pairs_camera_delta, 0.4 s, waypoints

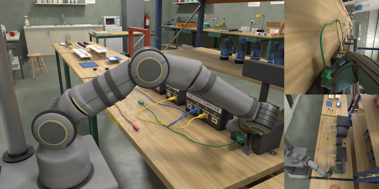R 332 146 754, 52 60 61, -54 -32 78, 9, tips 14 22 105, 14 49 106, 6 38 53. Base. Camera 444, 0 -94 -35

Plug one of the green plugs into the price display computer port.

position x=+8 y=-1 z=+7 rotation rx=+0.0 ry=+3.8 rz=+0.9 grip=-9 thumb thumb_x=+3 thumb_y=+33 thumb_z=-14 index index_x=+5 index_y=-33 index_z=-19 middle middle_x=+0 middle_y=+0 middle_z=+0 | base forward=+0 left=+0 turn_left=+0.0
